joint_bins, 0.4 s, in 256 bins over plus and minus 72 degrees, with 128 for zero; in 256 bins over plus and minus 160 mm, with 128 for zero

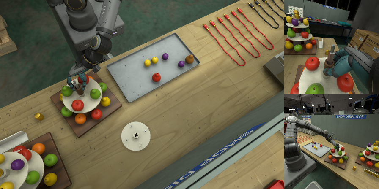R joints -63 47 -80 123 -2 33 127, 436 -179 173, 48 -29 -83, -52 -86 0, 21, tips 13 21 104, 18 56 105, 3 55 105. Torso joints 578. Base. Camera 833 -153 909, -30 24 -92, 51 86 6

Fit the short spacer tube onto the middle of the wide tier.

128 128 128 128 128 128 128 77 127 115 131 128 137 130 128 133 129 128 128 128 128
